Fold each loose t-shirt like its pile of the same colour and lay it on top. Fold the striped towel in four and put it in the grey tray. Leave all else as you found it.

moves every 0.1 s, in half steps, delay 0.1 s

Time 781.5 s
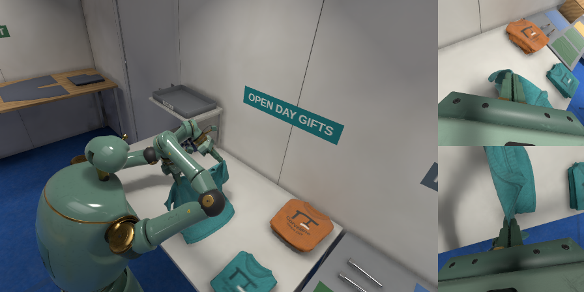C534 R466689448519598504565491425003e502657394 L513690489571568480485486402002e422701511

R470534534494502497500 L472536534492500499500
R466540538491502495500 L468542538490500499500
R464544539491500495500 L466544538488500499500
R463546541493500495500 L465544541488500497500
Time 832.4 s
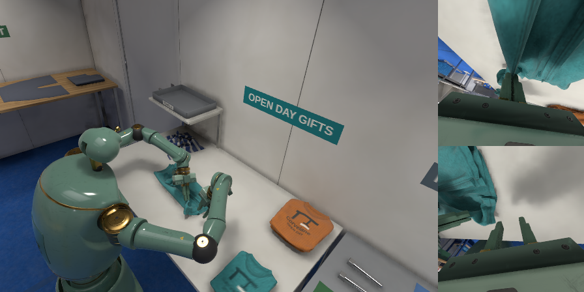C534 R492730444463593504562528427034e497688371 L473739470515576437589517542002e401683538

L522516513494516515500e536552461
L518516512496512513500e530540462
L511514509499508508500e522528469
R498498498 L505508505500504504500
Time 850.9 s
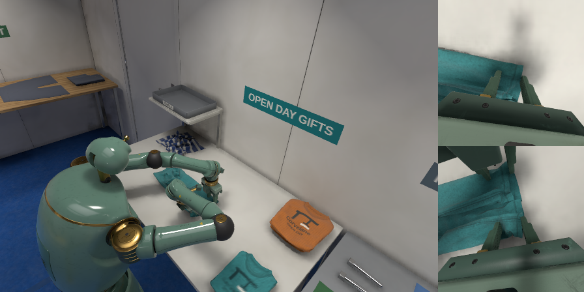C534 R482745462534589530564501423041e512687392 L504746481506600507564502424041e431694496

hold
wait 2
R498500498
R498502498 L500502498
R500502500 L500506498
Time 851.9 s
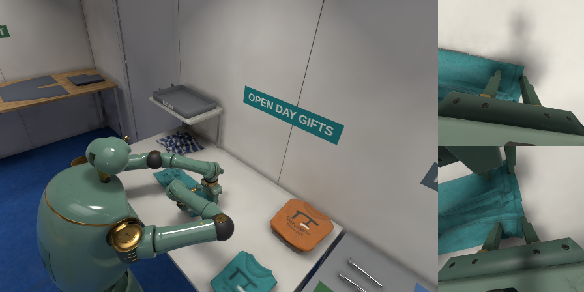C534 R482745462534589530564502423041e512687392 L504748481506600507564502424041e431695496

R500502500 L500504500
R500502500 L498504500
R498502500 L498504498
R498502500500500500494 L498504500500500500494
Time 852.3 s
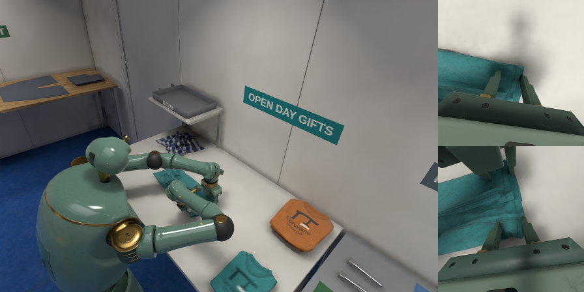C534 R482746462534589530564502423041e512688392 L504749481506600507564502424041e431696496

R496502500 L498504502
R496502502500500500494 L497504504500500500490
R495500505 L494502503
R495500505500500500494 L494502503500500500492
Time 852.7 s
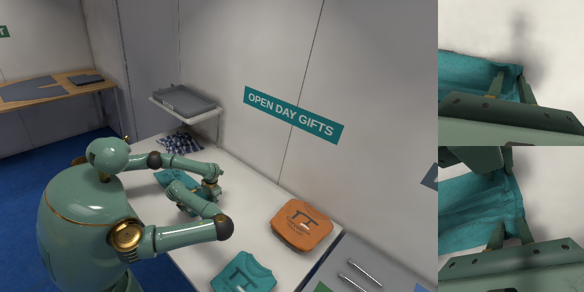C534 R482747463534589530564502423029e512688393 L504750482506600507564502424031e431696496

R494502503 L497502504
R496502502500500500494 L497502504500500500494
R497502504 L495504505
R497502504500500500494 L495504505500500500494
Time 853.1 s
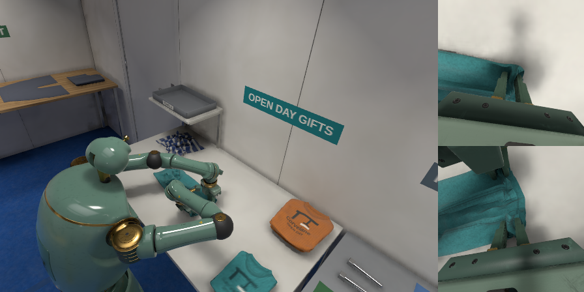C534 R481747464534589530564502423017e512688394 L503750482506600507564502423017e430697498

R495502505 L495504505
R497502504500500500496 L497504504500500500496
R497502504 L497504504
R497502504 L497504504
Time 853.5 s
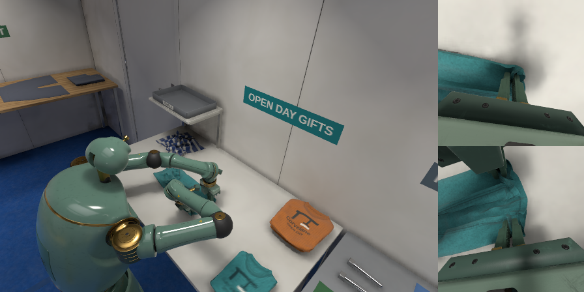C534 R480747465534589530564501423007e511688396 L502750483506600507564502423007e430697499

R497502504 L495506505
R496504502
L499504504
hold
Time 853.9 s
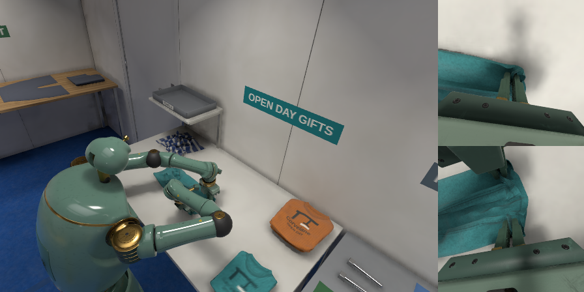C534 R479748465534589530564501423007e511689397 L501750484506600507564501423007e429697501

hold
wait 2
R497492504 L497492504
R493482509 L493478509
R490468513498500500500 L488464514498500498495
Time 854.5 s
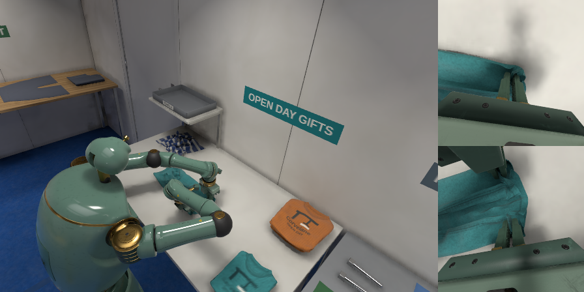C534 R479747465534589530564501423007e511688397 L501750484506600507564502423006e429697501

R484460516498498498500 L484454518
R479458525496498497495 L479452525496498497500
R473460529496500497500 L473454529494498497500
R468462536496500497500 L468456536494500497500
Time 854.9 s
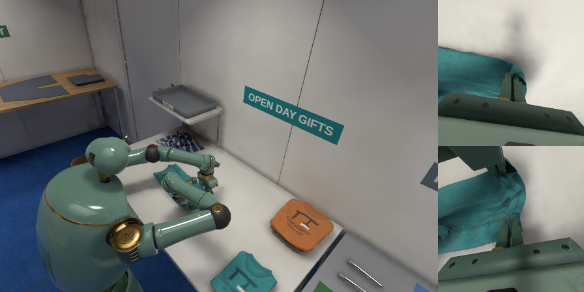C534 R476740469535589529565499424004e509683403 L498741488507600505565499424003e426693508

R464464539495500495500 L464460539496502497500
R463466541495500495500 L463468541496500497500
R463472541496500497500 L463474541496500497500
R470482534496500499500 L470480534496500497500
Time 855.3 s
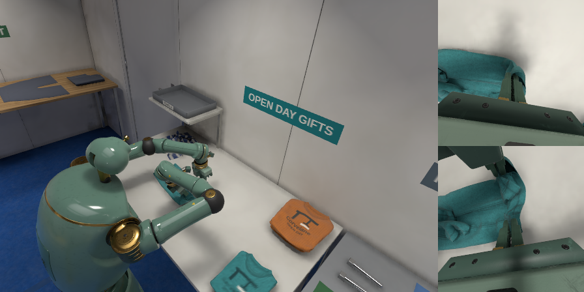C534 R469732478538589525565494424004e502676415 L491733496511599501565494424003e418690519

R477488525498500498500 L477488525
R486492514 L486494514
R495496505
hold
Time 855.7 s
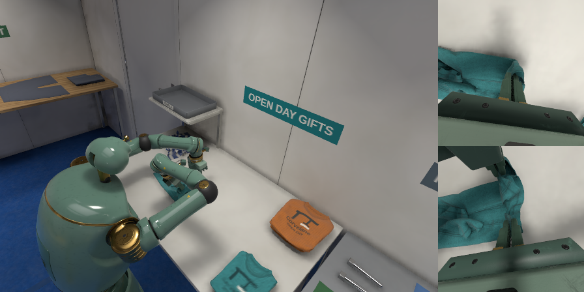C534 R464729483539589523564492424004e497673422 L486731502512599499565491424003e412689525

L500500498
hold
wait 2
B500504500
B500515500
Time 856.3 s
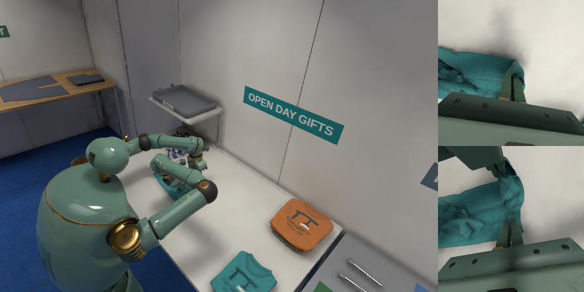C534 R464729484539589524565492424004e497674422 L486731502512599499565492424003e412689525

B500530500
B500543500
R494498503498500498500 B500550500
R498498500 B500550500
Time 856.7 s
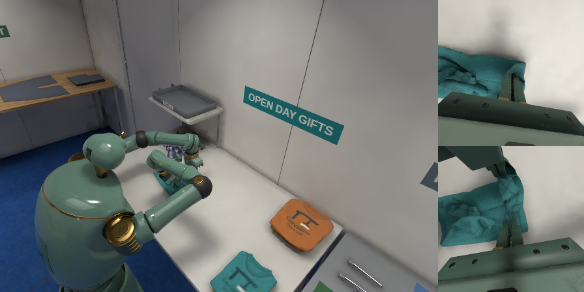C534 R457729492539589524565492424004e489674431 L479731511512599499565492424003e405689534

B500544500
B500533500
B500518500
hold
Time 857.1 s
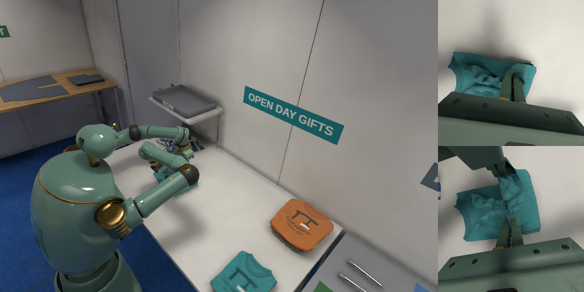C534 R445729507540589523565491424004e477673445 L466731525512599499565491424003e393689548

hold
hold
hold
hold
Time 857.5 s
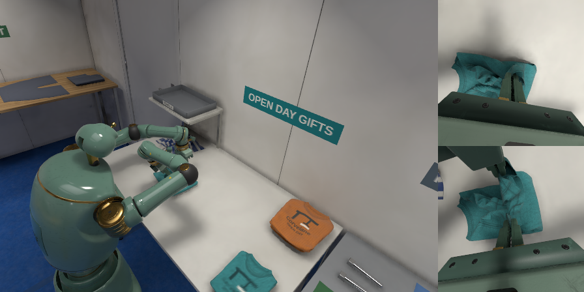C534 R444729508539589523565491424004e476673446 L466731526512599499565492424003e392689549

hold
hold
R495504505498500496500 L494502503498500496500
R487508510493500495500 L489508509493500493500
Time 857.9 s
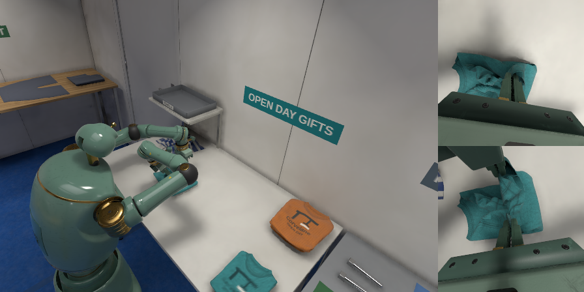C534 R444729508539589523565491424004e476673446 L466731526512599499565492424003e392689549

R480514517489500491500 L480514519487500490500
R474520521486500488500 L475520525484500488500
R471522526484500486500 L473522526482500486500
R471522526484500486500 L473522526482500484500
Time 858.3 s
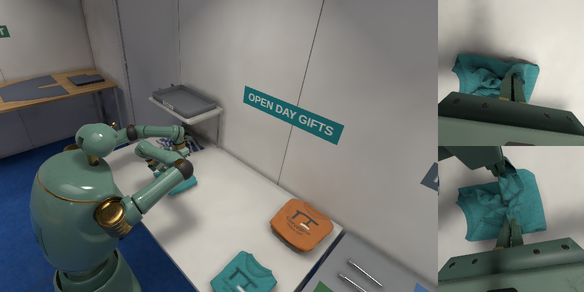C534 R441733511545588517564482425004e469672454 L462734530519598491564481425003e385695555

R473522524486500488500 L473520526482500484500
R473522524486500488500 L473520526484500486500
R478518519489500489500 L478516521486500488500
R483510512493500493500 L486512514491500491500
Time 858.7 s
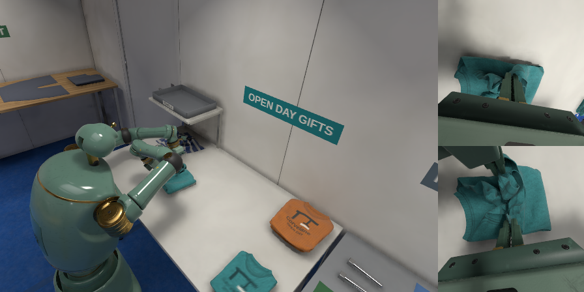C534 R435738517553584507561467428004e457673464 L457738535529593479561465429003e373705562

R493504505498498496500 L493504505496500497500
hold
R500498498500500500500
L500500500
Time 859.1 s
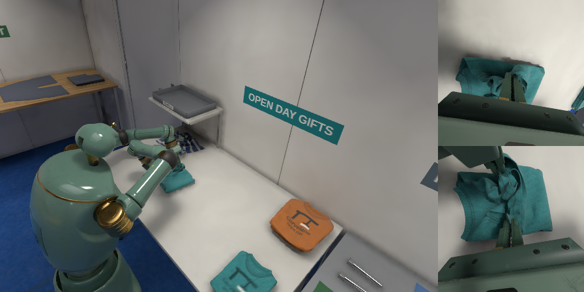C534 R433739518556582504560462429004e452673467 L455740537533591475559459430003e368708563

R498500500500500500514 L500500500500500500515
R496502502500500500504 L498500500500500500506
R497502504 L496502502500500500503
R497502504500500502507 L495502505
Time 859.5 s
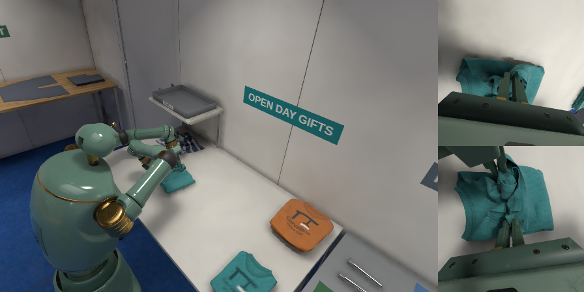C534 R433740519556583504560463429007e452674468 L455740537533591475559460430008e368708563

R495502505502500502513 L495502505502500502506
R495502505 L495502505
R495502505 L496502502
L496502502
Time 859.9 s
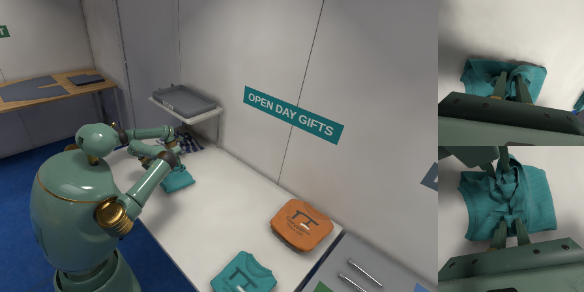C534 R432740520556583505560464429020e451674468 L454741538532592476560461430020e367709564

R498500500500500502500 L498500500
R500498500
hold
hold
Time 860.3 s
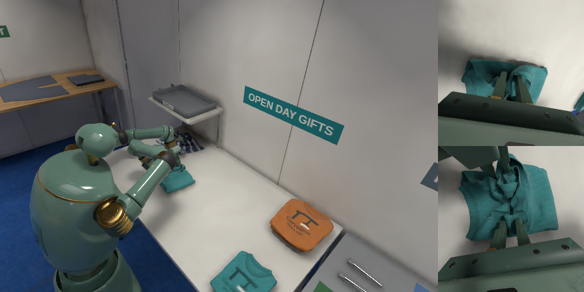C534 R432740520555584505560464429020e451675468 L453741539532592476560461430020e367709564

R495498505504500501505 L493498505504502501506
R488498514509500505508 L488498514507502505508
R481498523513500510500 L479498523511500511500
R475496529516500512505 L473496529516500514505
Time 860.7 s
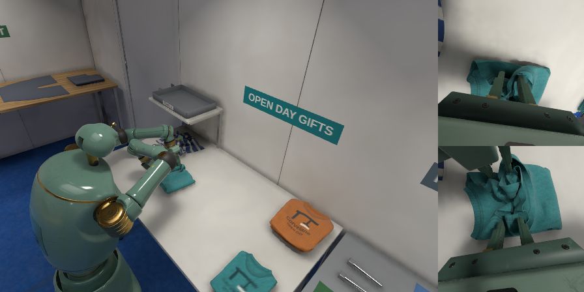C534 R430740523553585508561469427028e451675468 L452741541529593479560465428028e367708564

R475492529518500514500 L475492527518500514500
R479488527518500514505 L477486525518500514505
R483476522518500514500 L480474521518500516500
R482464518518500514500 L482464518518500516500
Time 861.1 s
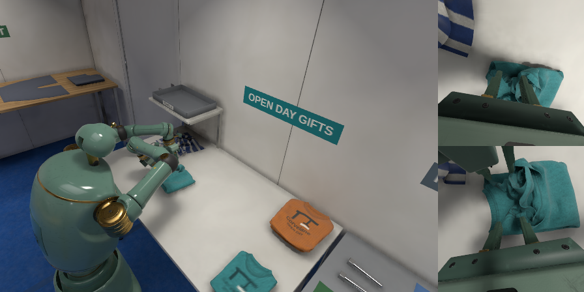C534 R425738529544588519564485424038e452678468 L446739547519598491563480425038e367702565

R487464512513500510500 L487464512514500512500
R491472507509500507500 L491472509511500509500
R497486504 L495484505
R498494500502500502505 L498494500502500502505
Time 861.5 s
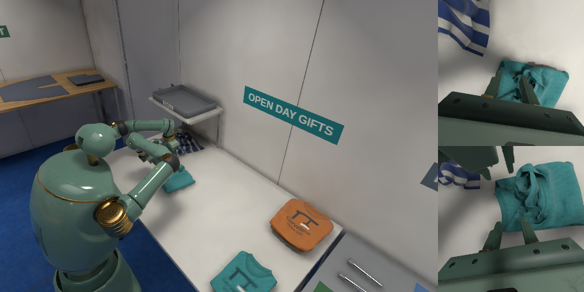C534 R423732531537589527564496423038e455677467 L444733550511599500564493423038e369694565

hold
L500500498500500500497
R500500500500500500497
hold
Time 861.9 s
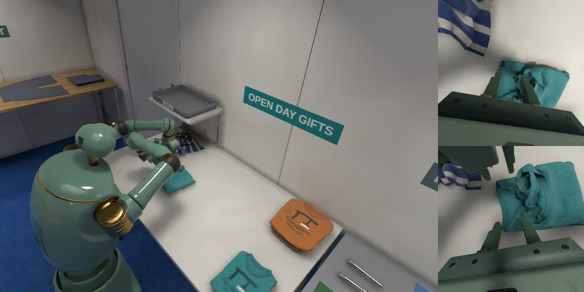C534 R423732531537589527564497423043e455677467 L444733550511599501564493423040e369693565

hold
hold
R509498489500500500503 L509496489500500500504
R521498477500500500509 L517494478500500500510
R532500466 L528494466
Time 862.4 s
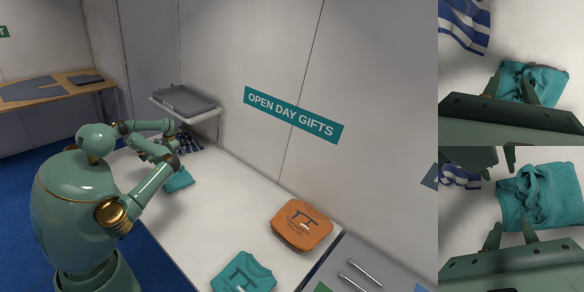C534 R423732531537589527564496423043e456677466 L445733549511599500564493423044e370693564

R536500461500500500508 L532496462500500502508
R536500461 L530496462
R532500466500500500503e537506471 L528496466502498500504
R521502475 L521502475
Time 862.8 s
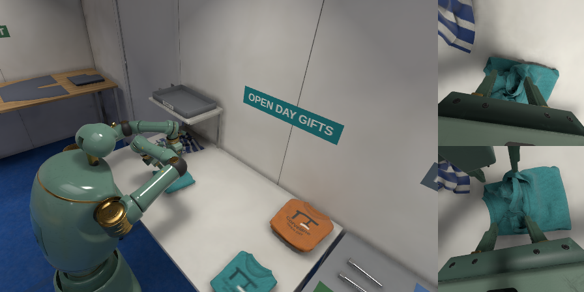C534 R431732523537589527564497424057e464676460 L451732542510600501564494423058e377691560

R514510484 L514510482500500502500
R507524491498500498500 L507526489
R505536493 L505540493502500500500
R501536496 L503542496502500500500
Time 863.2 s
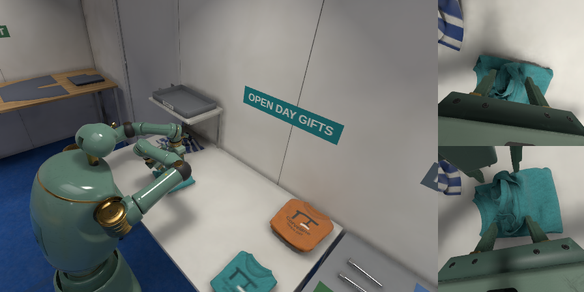C534 R434734520537589527564497424060e468679457 L454735537509600501564495424062e382692558

R501528496 L501534496
R500516498 L500518498
hold
hold
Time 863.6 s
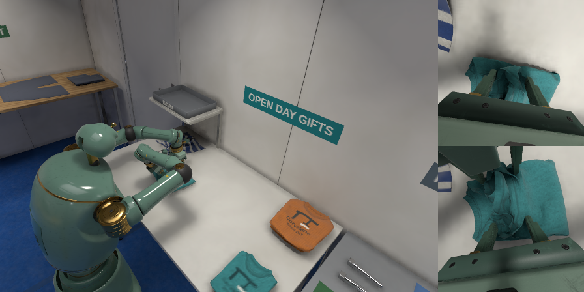C534 R435741519537589527564496424060e469682457 L455742537509600502564496424062e382697557

R498498498
hold
R498498500500500500489 L498498500500500500490
hold
R496500502500500500489 L496498502502500500490
